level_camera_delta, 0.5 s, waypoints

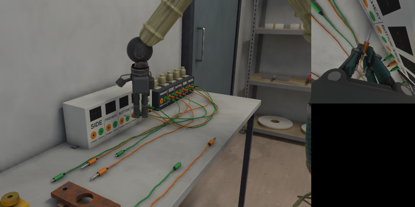R -58 341 923, -2 99 12, -9 -12 99, 13. Camera 433, 0 32 95, 100 1 0

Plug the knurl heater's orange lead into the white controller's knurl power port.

R552503523488565503488
